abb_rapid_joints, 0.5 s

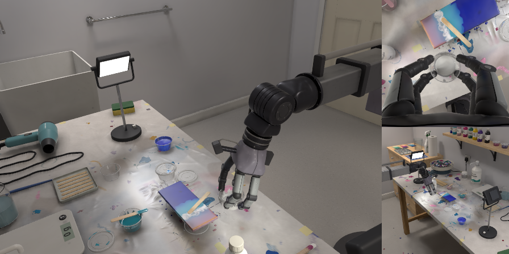R joints -89 126 120 -8 -72 114, 100 802 70, 13 31 -94, 92 -40 0, 42, tips 18 -29 147, 18 29 147, -18 26 146, -18 -26 146. Torso joints 731. Camera -353 1153 572, 77 -43 -48, -52 -85 -7
MoveAbsJ [-88.7,126.3,119.9,-7.7,-71.7,113.7], vmax, fine, tool0;
g_MoveTo 41.6;
Set_thumb [18.4,-28.8,146.6];
Set_index [18.4,28.8,146.6];
Set_middle [-18.4,25.9,146.5];
Set_ring [-18.4,-26.4,146.4];
Set_torso [731.3];

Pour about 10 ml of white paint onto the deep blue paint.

g_MoveTo 26.8;
Set_thumb [18.4,-25.1,145.7];
Set_index [18.4,21.3,145.0];
Set_middle [-18.4,20.0,144.9];
Set_ring [-18.4,-20.4,145.0];
Set_torso [685.5];
